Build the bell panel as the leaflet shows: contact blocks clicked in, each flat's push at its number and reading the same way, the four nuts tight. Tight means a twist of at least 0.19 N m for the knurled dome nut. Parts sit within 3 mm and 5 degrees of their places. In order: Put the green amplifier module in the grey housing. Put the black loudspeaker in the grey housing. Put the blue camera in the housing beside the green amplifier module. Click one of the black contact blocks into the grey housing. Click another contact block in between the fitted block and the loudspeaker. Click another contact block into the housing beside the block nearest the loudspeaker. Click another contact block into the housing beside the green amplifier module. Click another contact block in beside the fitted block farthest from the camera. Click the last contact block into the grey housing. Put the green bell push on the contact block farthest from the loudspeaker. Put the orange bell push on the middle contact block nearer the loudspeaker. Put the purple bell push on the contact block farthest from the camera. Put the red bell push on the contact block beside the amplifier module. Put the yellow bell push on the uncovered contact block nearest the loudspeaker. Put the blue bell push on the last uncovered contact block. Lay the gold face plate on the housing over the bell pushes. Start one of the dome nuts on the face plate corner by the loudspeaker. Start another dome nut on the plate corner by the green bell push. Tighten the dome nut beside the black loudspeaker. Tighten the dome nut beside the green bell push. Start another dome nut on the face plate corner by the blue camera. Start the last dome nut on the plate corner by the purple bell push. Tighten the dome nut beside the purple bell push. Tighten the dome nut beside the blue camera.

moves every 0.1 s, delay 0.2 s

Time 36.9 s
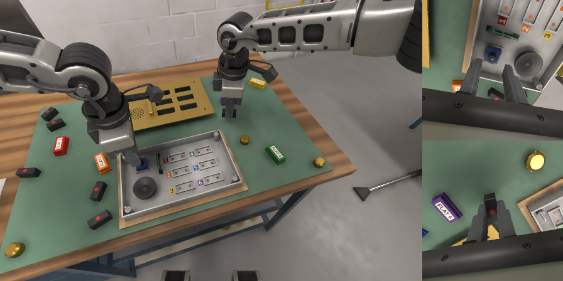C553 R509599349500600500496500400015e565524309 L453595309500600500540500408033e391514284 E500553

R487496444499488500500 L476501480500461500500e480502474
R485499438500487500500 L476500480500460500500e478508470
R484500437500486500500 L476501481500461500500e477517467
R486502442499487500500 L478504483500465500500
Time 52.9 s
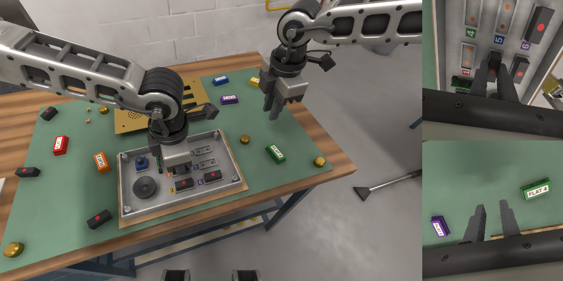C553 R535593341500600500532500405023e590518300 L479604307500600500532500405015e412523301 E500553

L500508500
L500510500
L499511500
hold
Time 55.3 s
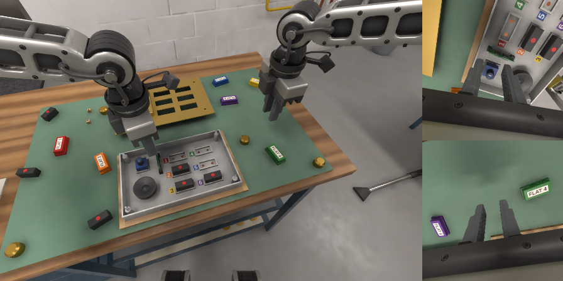C553 R535594341500600500532500405023e590518300 L459594316500600500549500413030e397518291 E500553

L441500527500484501500e480500477
L442500527500484501500
L442500527500484500503
L442500527500484500500
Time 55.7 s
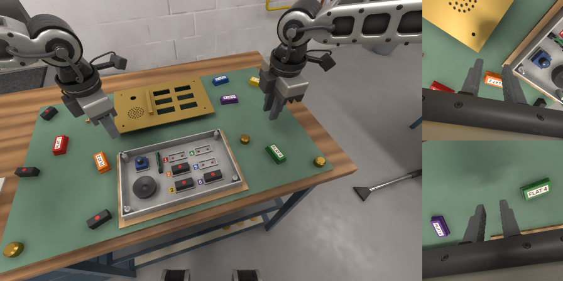C553 R535593341500600500532500405023e590518300 L434594327500600500568500427030e385518279 E500553

L442500527500484501500
L442500527500484501500
L442500527500485501500e503501505
L443500527501485500500
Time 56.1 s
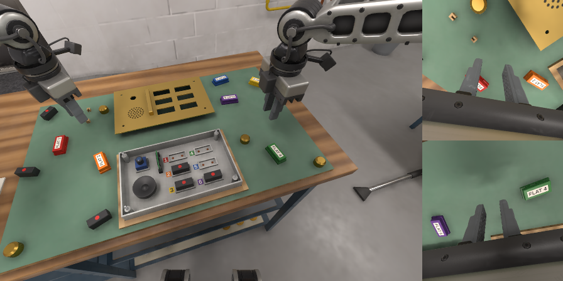C553 R535593341500600500532500405023e590518300 L409594338500600499583499445033e381521274 E500553

L445501526501485500500
L453506522500487501500
L465511518500490501500
L479513511501494501500
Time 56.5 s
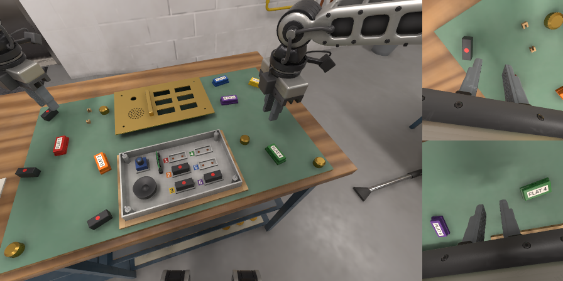C553 R535593341500600500532500405023e590518300 L384594348501600500594499465033e383523277 E500553

L490511506
L497506503
hold
hold
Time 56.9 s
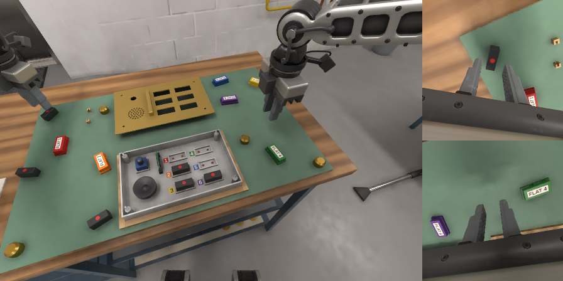C553 R535593341500600500532500405023e590518300 L376599352500600500596500472033e388527283 E500553

hold
L500505499500499500500
L500510499
L500514499
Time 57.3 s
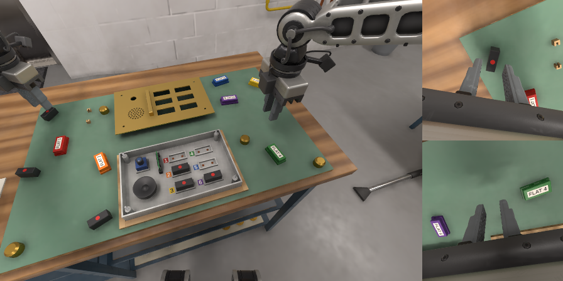C553 R535593341500600500532500405023e590518300 L376599352500600500596500472033e388528283 E500553

L501515501
L500514500
L500511500
hold
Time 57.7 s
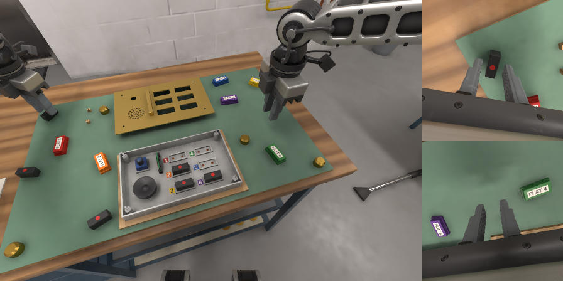C553 R535593341500600500532500405023e590518300 L376605352500600500596500473033e388530283 E500553

hold
hold
L500500500500500500467
hold
hold
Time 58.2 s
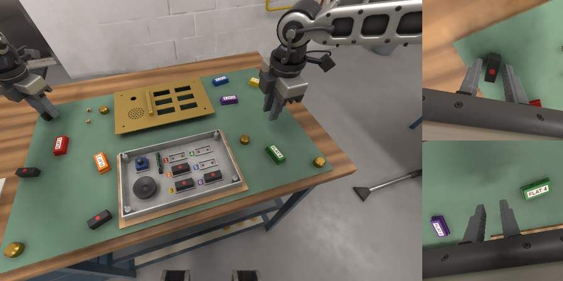C553 R535593341500600500532500405023e590518300 L376607352500600500596500473033e389532284 E500553

hold
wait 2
L500493500
L500485500
L503473498500501500500
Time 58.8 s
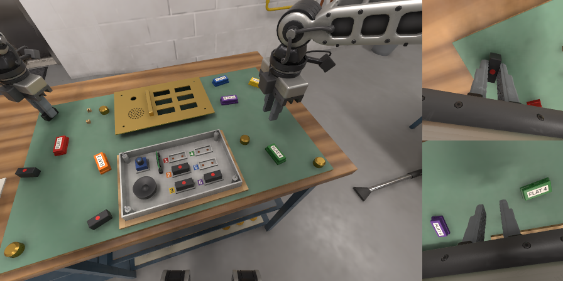C553 R535593341500600500532500405023e590518300 L376607352500600500596500473015e389532284 E500553

L509467496500502500500
L522472492500506500500
L535483487499510500500
L548492482499514500500e491489487
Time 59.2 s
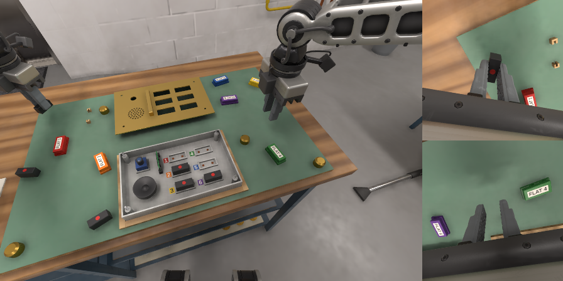C553 R535593341500600500532500405023e590518300 L378597351500600501596500471015e386527281 E500553

L557497479499516500500e494490490
L562500477500517499500e497493495
L563501477500517499500e501496501
L563500476499518499500e505495506
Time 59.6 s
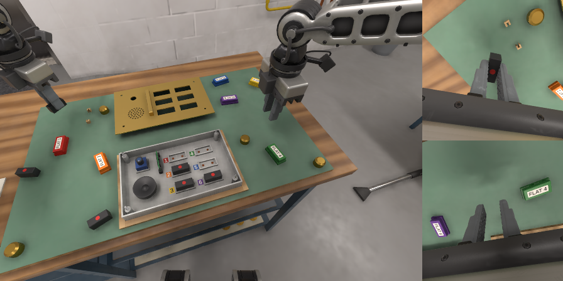C553 R535593341500600500532500405023e590518300 L397592345499600500589501454015e383521276 E500553

L563500476499518499500
L563500477500518500500
L563501477500518500500
L563500477499517499500
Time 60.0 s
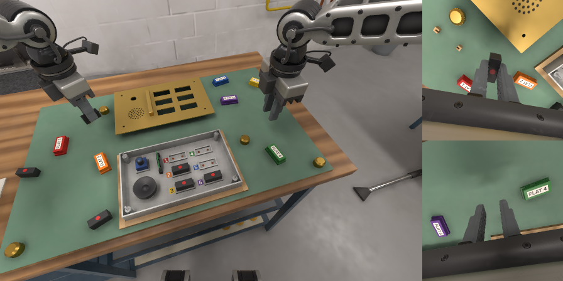C553 R535593341500600500532500405023e590518300 L424593335500600500574500432015e384520278 E500553

L562500477499517499500e527494525
L562500477500517499500e533494527
L559501478500517500500e535495526
L550504481500515500500
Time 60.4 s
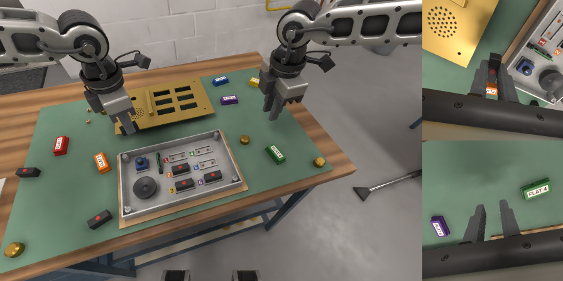C553 R535594341500600500532500405023e590518300 L451593326500600500554500416015e393518287 E500553

L539509485500511499500
L525517491500507499500
L512524496
L504521499500501500500
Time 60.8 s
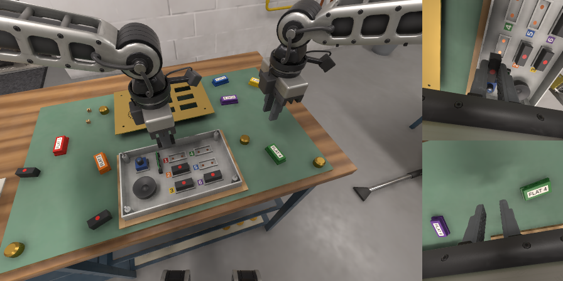C553 R535593341500600500532500405023e590518300 L472594318500600500534500406015e407517297 E500553

L501514499
L500507500
hold
hold
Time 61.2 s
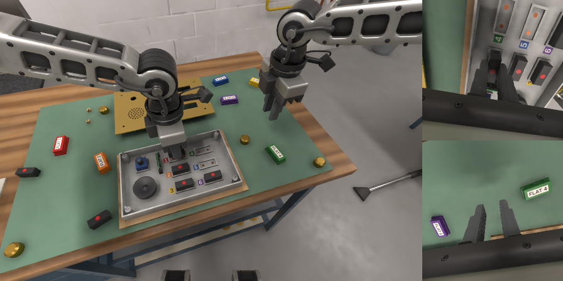C553 R535593341500600500532500405023e590518300 L476603317500600500532500405015e411522300 E500553

hold
L500501500
L500503499
L500504499
L500505500
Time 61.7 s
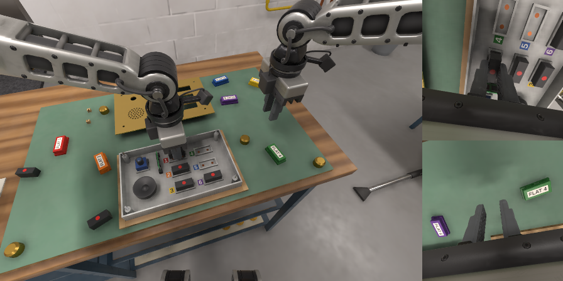C553 R535593341500600500532500405023e590518300 L476604317500600500532500405015e411523300 E500553

L500505500
L500505500
L500508500
L500510500
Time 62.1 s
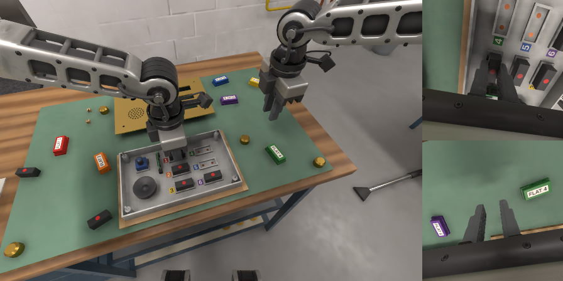C553 R535593341500600500532500405023e590518300 L476606317500600500532500405015e411524300 E500553

L500512500
hold
L500507500
L500502500
hold
